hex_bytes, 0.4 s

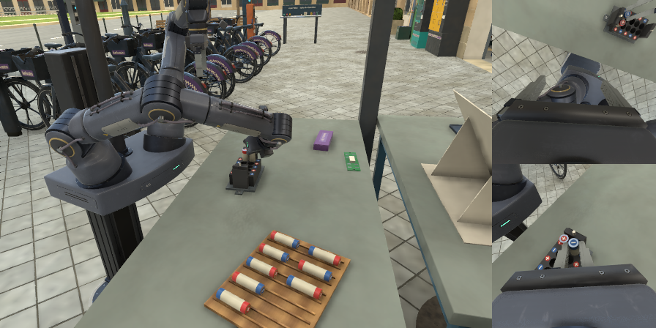R 9 444 971, -32 62 72, 92 0 40, 19. L -165 206 1158, 0 100 -1, 0 -1 -100, 110. Base. Camera 529, -2 45 89, 100 4 0

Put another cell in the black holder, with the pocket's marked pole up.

7FA7FE7FE800800800AFB800800800800800800000800800800
